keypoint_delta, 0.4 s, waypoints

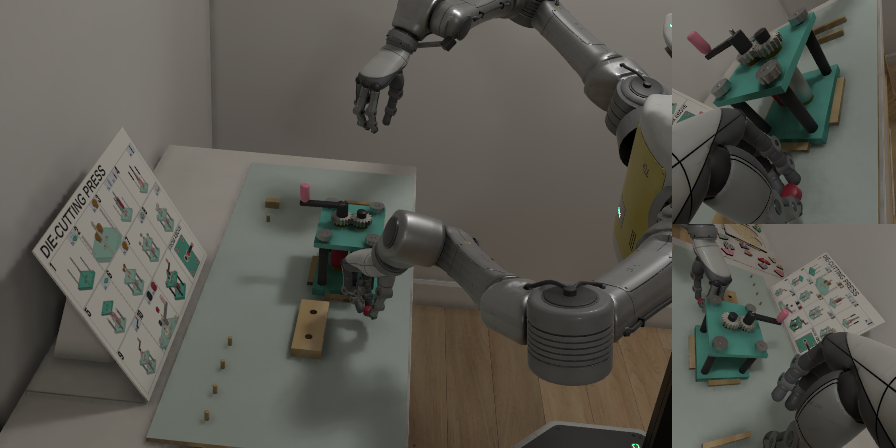R 124 726 1615, 0 100 -1, -72 0 -69, 29, tips 15 28 134, 26 74 135, 7 74 135, -11 44 71. L 104 908 1244, 0 100 0, 57 0 -82, 9, tips 16 -37 134, 27 -63 136, 7 -61 135, -11 -44 65. Base. Camera 958, 3 51 86, 100 -5 0

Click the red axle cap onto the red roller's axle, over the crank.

R500500500504500503497500497t500500500i500500500m500499501r500500500 L493456517496500508506500493t501486495i498507497m500505498r500499496 B500500500
